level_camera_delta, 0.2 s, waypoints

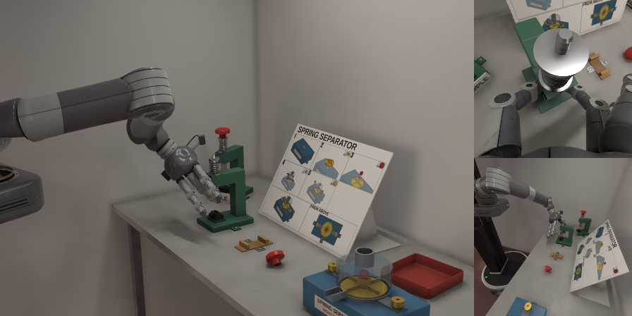R -84 609 1788, 68 73 0, 3 -2 -100, 33, tips 0 -29 176, 30 125 157, 0 27 178, -30 124 157. Base. Camera 1528, -1 27 96, 100 3 0

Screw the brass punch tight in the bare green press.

R500500501498531500499t500500500i500500500m500499500r500500500 B500500500
